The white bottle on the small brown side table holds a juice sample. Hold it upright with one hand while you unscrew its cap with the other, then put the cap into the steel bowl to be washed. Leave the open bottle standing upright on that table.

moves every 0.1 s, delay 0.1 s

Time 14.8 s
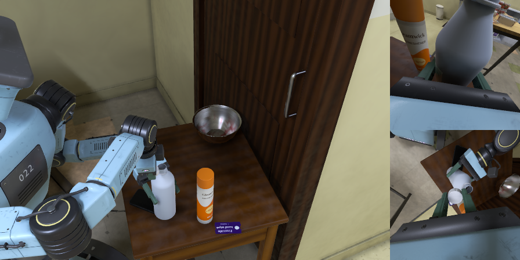C542 R470715445505596529502471596032e436662362 L479756454554535423418500443073e375747498

R510499506519533511500 L527499539500486500500e510503498
R510499506520532513500 L527499539500486500500
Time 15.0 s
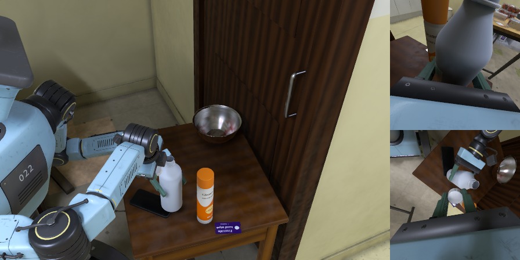C542 R472715446507591540528459587032e436665357 L485756463561535429424500435073e377747499

R509498506521531514500 L527499539500486499500
R510498506521530516500 L528499538500486499500
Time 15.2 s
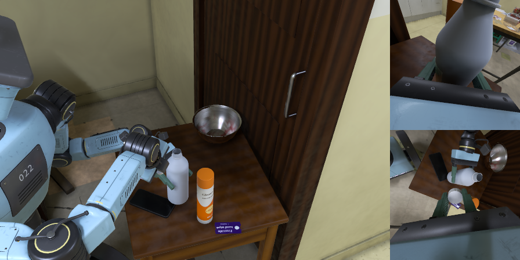C542 R474715447510585552551451571032e436668353 L491756471568535435431500428073e380748499

R510498505521528518500 L530500534500486500500
R510498505521527521500 L534500528500486500500
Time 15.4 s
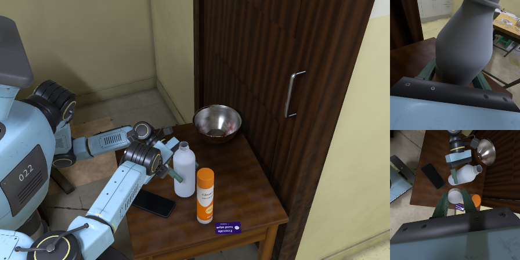C542 R476714449512577562570449550032e436672349 L497756479574535442439500421073e383749499

R510498505522525522500 L538500522500487500500
R510497505522524523500 L541500515500487500500
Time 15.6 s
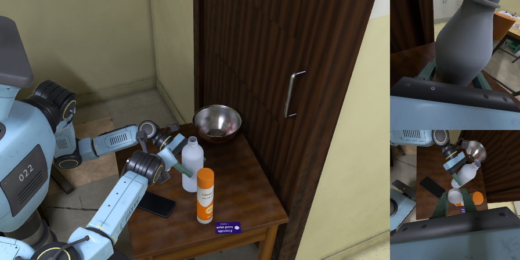C542 R478714450514569571586456526032e435677346 L504756485579535450447500415073e388750499

R509497504522522525500 L544501511500486500500
R509497504522520526500e494525493 L545501508500486500500
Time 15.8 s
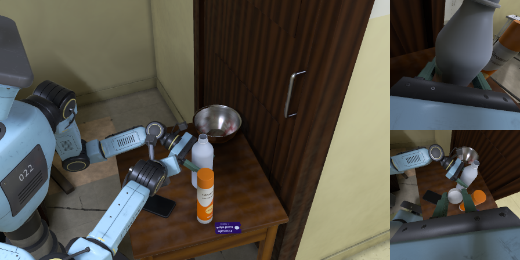C542 R480713451516559579595469504032e434683343 L514757488584535458455500411073e394751497

R510497504523518527500e494526496 L545501508500486501500
R509497504523516528500 L545500508500486500500
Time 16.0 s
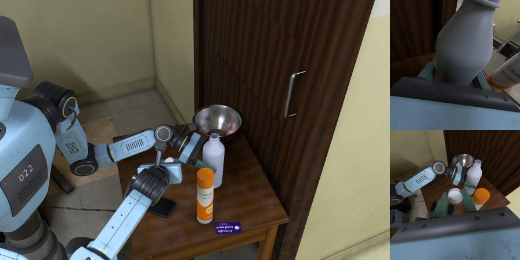C542 R482712452517548586599489486032e433688342 L524757489588535467464500407073e402752493

R509497503523514529500 L544500508500487500500
R509496503523511530500 L544501508500487500500
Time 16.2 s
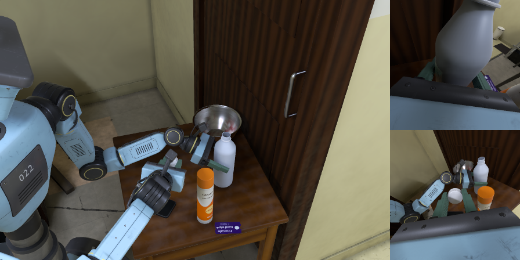C542 R484712453518536591596514476032e431694341 L533757491590535475474500403073e411753488

R509497503524509530500 L543501508500487500500
R509497503524507531500 L539503507500488499500
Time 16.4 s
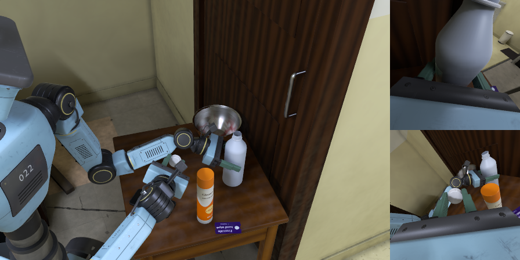C542 R486711453518524595588539473032e429701343 L543758493592535484483500401073e420752484

R509497503524505531500 L532504505500490499500
R509496503523503531500 L524507503500492500500
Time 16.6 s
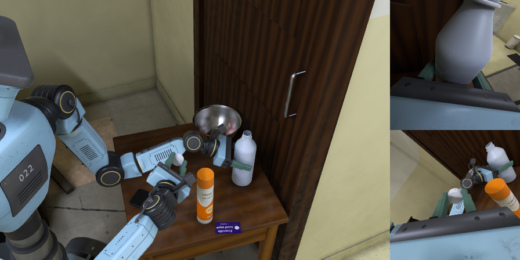C542 R489710454519511598575563478032e427709345 L551759494594534492491500400073e427750479

R508496503523501532500 L515508502500495500500
R508496502524498532500 L506509501
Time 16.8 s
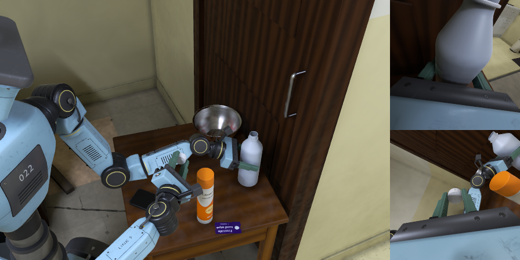C542 R491709454519499598557581490032e424715350 L556760495594534497496500400073e433748476

R508497501523496530500 L501507501
R507497501520495526500 L500505500
